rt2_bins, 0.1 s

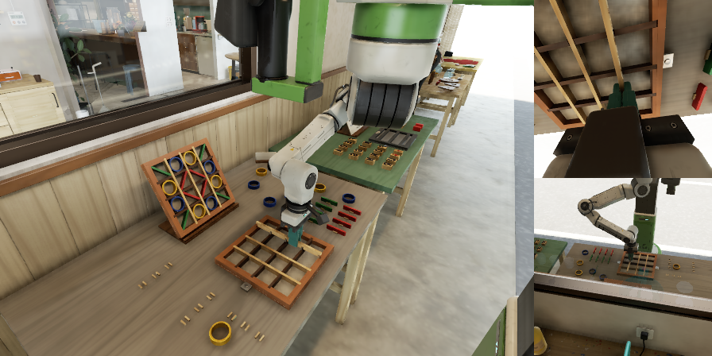R 494 -18 41, 0 0 -100, 1 -100 0, 6. Base. Camera 175 571 650, 51 -70 -51, -80 -60 2

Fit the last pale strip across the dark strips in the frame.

0 128 128 126 128 128 128 254 128 128 128
